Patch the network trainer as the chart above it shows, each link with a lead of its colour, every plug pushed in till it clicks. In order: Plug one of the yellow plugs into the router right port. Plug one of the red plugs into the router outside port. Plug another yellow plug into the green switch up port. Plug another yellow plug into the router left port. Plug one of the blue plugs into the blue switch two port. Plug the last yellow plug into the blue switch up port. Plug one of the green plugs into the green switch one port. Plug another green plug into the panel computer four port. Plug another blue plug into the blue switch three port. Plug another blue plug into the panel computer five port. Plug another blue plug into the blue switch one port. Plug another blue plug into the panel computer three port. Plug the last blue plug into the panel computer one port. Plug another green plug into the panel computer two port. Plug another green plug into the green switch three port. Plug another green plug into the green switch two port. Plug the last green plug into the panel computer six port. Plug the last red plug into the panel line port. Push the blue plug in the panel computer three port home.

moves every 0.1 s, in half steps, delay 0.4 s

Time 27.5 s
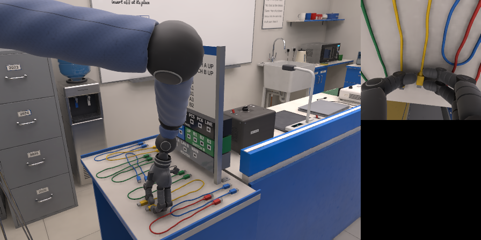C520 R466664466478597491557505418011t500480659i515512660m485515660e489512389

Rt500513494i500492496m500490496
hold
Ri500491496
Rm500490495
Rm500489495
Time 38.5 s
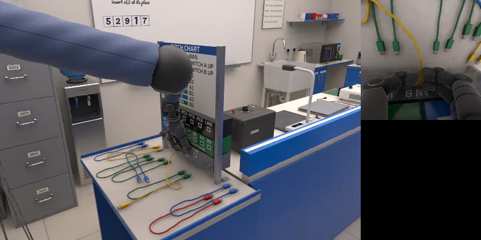C520 R493644546515596525445487582006t500483660i515510662m485514661e485526422

hold
hold
Rt500520487i500483489m500483490
Rt500511492i500493493m500491493
Rt500499498i500506497m500503497
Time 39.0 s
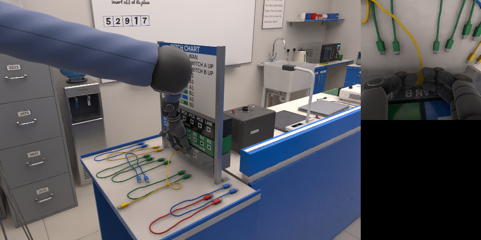C520 R493644546515596525444487582006t500483660i515510662m485514662e485526422

Rt500493500i500513498m500509498
Rt500492501i500513500m500509500
R496496500t500493500i500509501m500509501
Rt500498500i500503501m500506501
Rt500500499m500503500
Rm500499500
Rm500498500
Rm500498500
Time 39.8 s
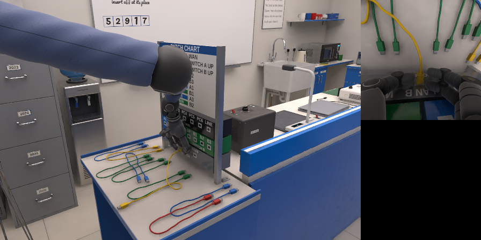C520 R493644546515596525445487582024t500476659i515523660m485522660e485526422

R495492497
R491486491m500499500
R485480477
R481476457500502500500
R489476432497506501500
R499478415495512502500
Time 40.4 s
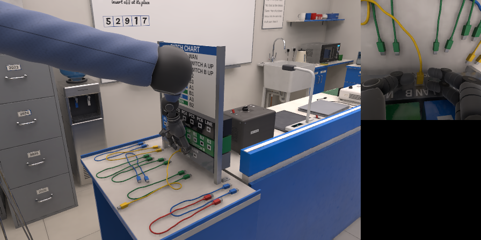C520 R492643546515596525445487582025t500476658i515523660m485523660e485526422

R511482401492522503500e507482439
R521488397490530502500e506482443
R530494397487534500500e503488453
R535500397487536500500e500492458
R538504400487536500500e500494460
